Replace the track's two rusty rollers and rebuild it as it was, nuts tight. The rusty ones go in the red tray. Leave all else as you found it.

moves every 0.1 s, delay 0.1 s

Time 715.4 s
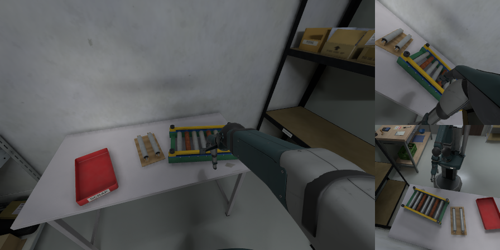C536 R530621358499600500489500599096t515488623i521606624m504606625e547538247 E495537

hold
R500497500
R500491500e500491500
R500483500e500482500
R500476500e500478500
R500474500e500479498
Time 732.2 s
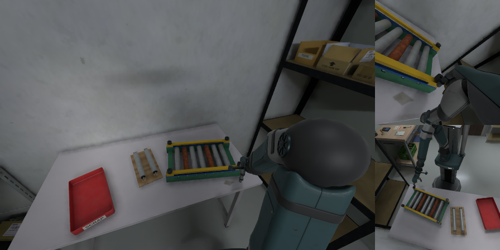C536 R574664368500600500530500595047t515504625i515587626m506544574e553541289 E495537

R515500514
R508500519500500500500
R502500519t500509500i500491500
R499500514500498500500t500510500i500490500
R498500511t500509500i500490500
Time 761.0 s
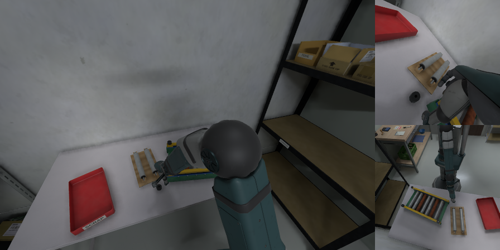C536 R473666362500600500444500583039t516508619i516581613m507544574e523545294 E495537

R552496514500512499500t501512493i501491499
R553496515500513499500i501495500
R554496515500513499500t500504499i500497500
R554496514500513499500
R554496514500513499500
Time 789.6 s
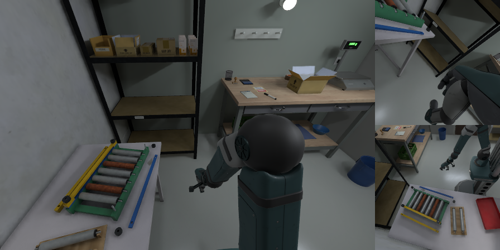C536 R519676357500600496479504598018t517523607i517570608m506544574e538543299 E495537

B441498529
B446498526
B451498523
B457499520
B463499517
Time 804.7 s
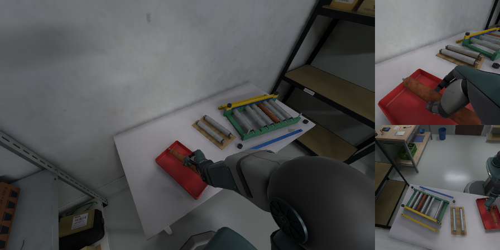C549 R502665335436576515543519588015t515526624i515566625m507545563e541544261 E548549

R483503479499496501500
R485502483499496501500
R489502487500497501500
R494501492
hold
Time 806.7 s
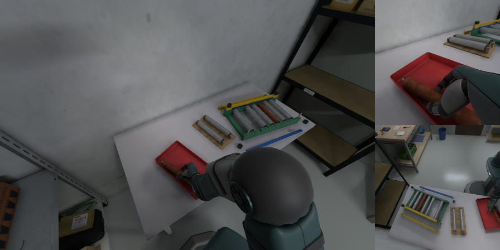C549 R494679326434574511537520590018t514524624i515568625m507545563e532552269 E548549

Rt500495500i500505500m500499505
Rt500497500m500499506
Rt500499500m500500506
Rm500500506
Rm500500505
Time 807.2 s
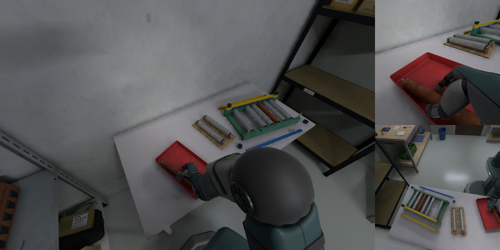C549 R495679326434574511538520590025t515519624i515574625m507544569e532552269 E548549

Rm500499504
Rt500501500m500500502
hold
R500499500
R501494500
R501489501
R502484503500501500500
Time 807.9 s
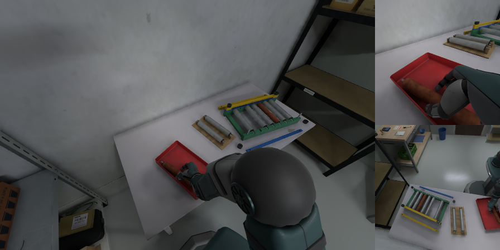C549 R495678326434574511538520590024t515520624i515574625m507544574e533551268 E548549

R504481507t500499500i500501500
R510485514501502499500
R517490523503503498500
R523493533504503497500
R527493539505504496500
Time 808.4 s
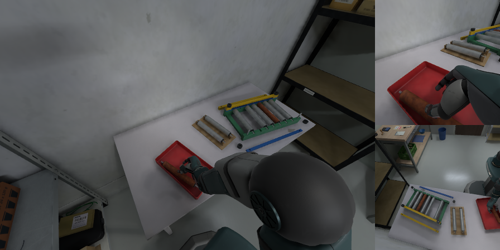C549 R499670332435575514540518590025t515519624i515575625m507544574e537547264 E548549

R529493542505504496500
R530494542505504496500
R531493542505503496500
R531493542505503495500
R531493542505503495500
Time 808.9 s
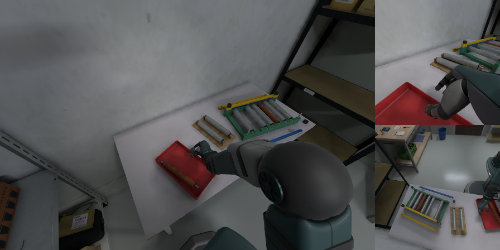C549 R513667354442578524547508588025t515519624i515575625m507544574e543550271 E548549

R531493543505502495500
R531493542505502495500
R530493542505502495500
R530493541505502495500
R529495539504501495500
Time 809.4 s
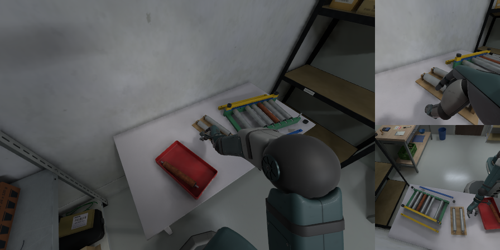C549 R528663377450580533550496586025t515519624i515575625m507544574e549556278 E548549

R523501531503501495500
R517508522
R510512511502500498500
R505512504
R502508501
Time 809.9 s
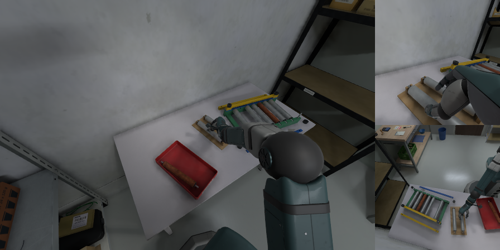C549 R538665391456582537551488585025t515519624i515575625m507544574e552564285 E548549

hold
hold
R500500499
hold
hold
R500503500
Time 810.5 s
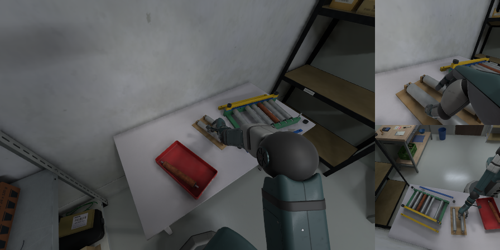C549 R538667392456582538551488585025t515519624i515575625m507544574e553565286 E548549

R501506500
R501510500
R502511500
R502512500501500500500
R502513500
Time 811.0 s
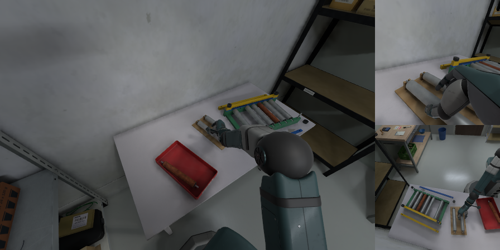C549 R539672392457582538551487585025t515519624i515575625m507544574e553567288 E548549

R501511501
R501508501
R501504500
hold
hold
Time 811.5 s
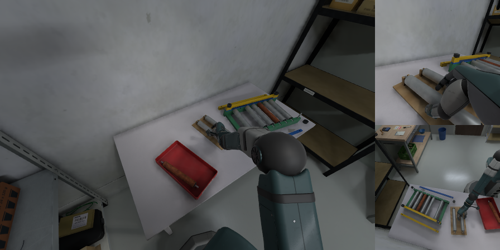C549 R539676392457581539551487585025t515519624i515575625m507544574e553571290 E548549

R500500500t500505500i500495500
hold
Ri500495500
Rt500504500i500495500
Rt500499500i500495500
Rt501503499i501496499
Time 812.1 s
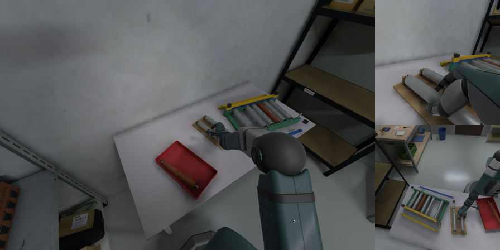C549 R539676392457581539551487585018t515523624i515569626m507544574e553571291 E548549

Rt501512497i502488497m500500498
Rt502521494i503481494m500500497
Rt502523493i503479493m500500497
Rt501523494i503479493m500500497
Rm500500497
Rm500500497
Rm500500497
R499497500
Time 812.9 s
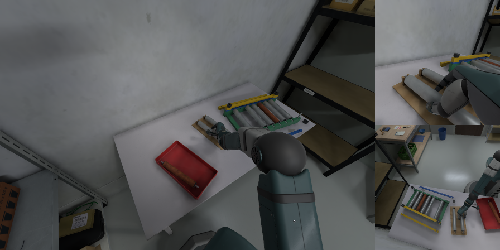C549 R540676392457581539551487585015t516525624i515567625m507544568e553571291 E548549

R500493500m500500497
R500484500
R500474500m500500497
R500465500
R500456500500500500500
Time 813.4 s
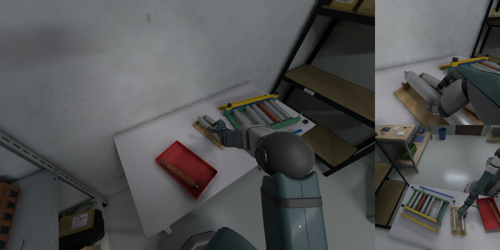C549 R540669392457581539551487585015t515525624i515567625m507544564e553567288 E548549

R505455501500501500500
R513462503499502500500
R524474506498504500500
R535485509497506501500
R544492511496508501500
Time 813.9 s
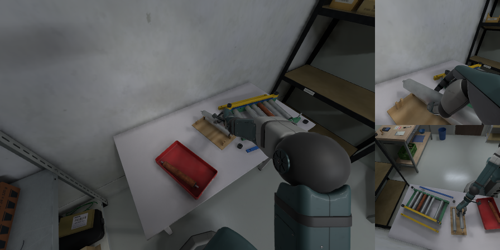C549 R547651394458582539555489583015t513526624i515567625m507544563e555557280 E548549

R550497512496509501500t505522493m500501499
R553499512496509501500
R554499512496509501500
R554499513496509501500
R554499513496509501500
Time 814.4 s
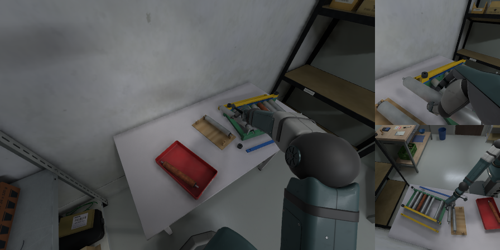C549 R573650401462584539568496574015t514526624i515567625m507545562e564561283 E548549

R554499512496508501500
R553498512496508501500
R550499511497508502500
R545502510497507502500
R535507507498505501500
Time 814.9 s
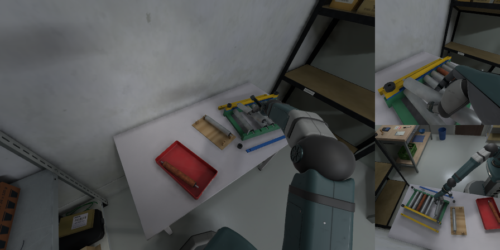C549 R599650408465586538578504563015t514526624i515567625m507545562e574571288 E548549

R523515505499503500500
R513517502500502500500
R506515500
R503508499
hold
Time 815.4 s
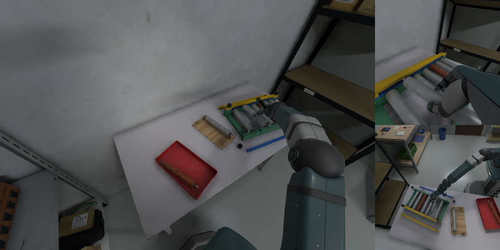C549 R608657410466586537580506560015t514526624i515567625m507545562e579580292 E548549

R500499500
hold
hold
R500500500500501501500
R500503500t505521493
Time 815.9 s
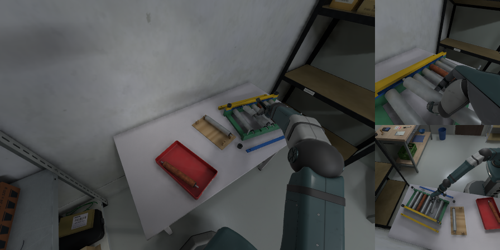C549 R608658410466586538580505560015t514526624i515567625m507545562e580580292 E548549

R500507501500503503500
R499510502500504504500
R499512502500504505500
R499513503500504504500
R499513503500503503500
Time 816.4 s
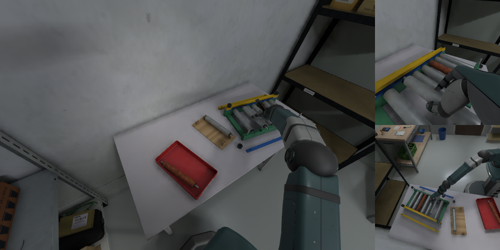C549 R608663411463584540583511555015t516526624i515567625m507545562e580583294 E548549

R499512503
R499508502
R499506501
hold
R500500500
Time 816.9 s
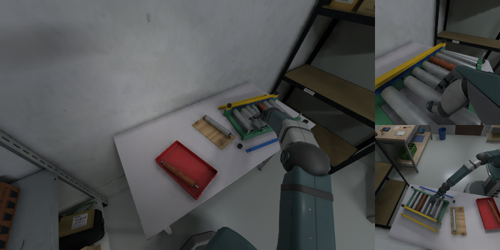C549 R607668412462583540584513553015t516526624i515567625m507545562e580588296 E548549

hold
Rt502521494
hold
R499499499
R498500499500500500500
hold
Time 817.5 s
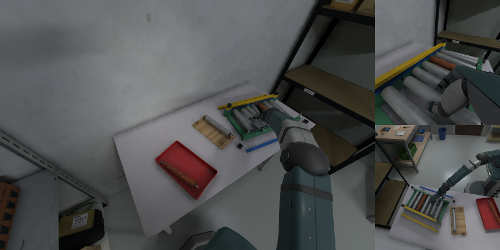C549 R607668412462583540584512553015t515526624i515567625m507545562e580588296 E548549

R498500499
hold
hold
R500499500
hold
hold
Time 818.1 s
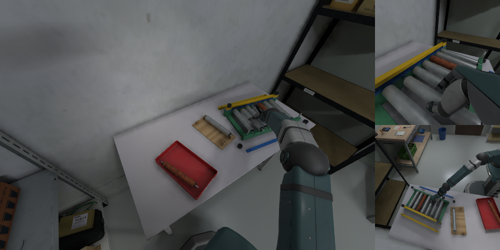C549 R606669412462583540584513553015t515526624i515567625m507545562e580588296 E548549

R500499500
R500499502
R500500503500500500500
R499499504
R499498503
R499498502
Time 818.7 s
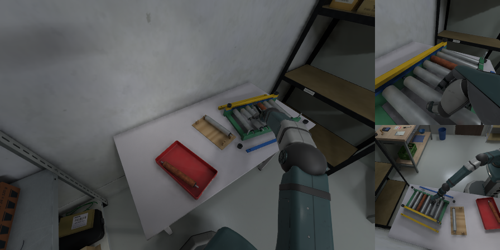C549 R606669414462583540584513553015t515526624i515567625m507545562e580590296 E548549

hold
R500499501
hold
hold
R500499500500499499500
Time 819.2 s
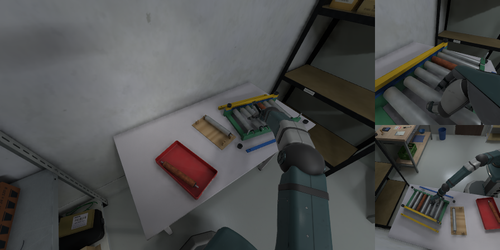C549 R606669414462583540583513554015t515526624i515567625m507545562e580591297 E548549

R500499502501499499500
R499500504501499498500
R499500504502498498500
R499500504502499498500
R499501504503499499500
